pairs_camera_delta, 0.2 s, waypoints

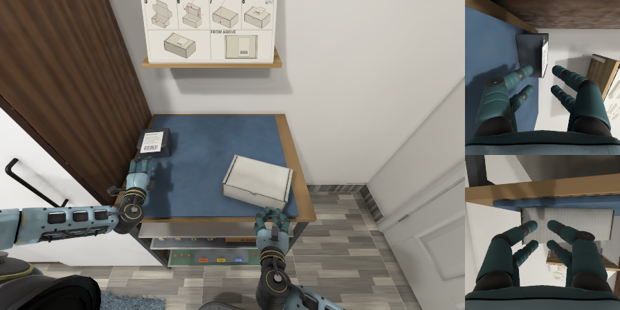R 122 190 613, 16 -44 88, -99 -12 12, 14, tips 18 -15 131, 19 15 131, -19 15 131, -19 -15 131. L -311 34 706, -11 -62 77, -2 -78 -63, 28, tips 18 22 131, 19 -22 131, -19 -22 131, -19 22 131. Base. Head 14 48. Camera 647, 0 -67 -74

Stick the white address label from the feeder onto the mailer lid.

R: position x=+1 y=+0 z=+0 rotation rx=+0.1 ry=+0.0 rz=+0.1 grip=+1 thumb thumb_x=+0 thumb_y=+0 thumb_z=+0 index index_x=+0 index_y=+0 index_z=+0 middle middle_x=+0 middle_y=+0 middle_z=+0 ring ring_x=+0 ring_y=+0 ring_z=+0 | L: position x=-1 y=+0 z=+1 rotation rx=+1.3 ry=-0.4 rz=-0.5 grip=+1 thumb thumb_x=+0 thumb_y=+0 thumb_z=+0 index index_x=+0 index_y=+0 index_z=+0 middle middle_x=+0 middle_y=+0 middle_z=+0 ring ring_x=+0 ring_y=+0 ring_z=+0
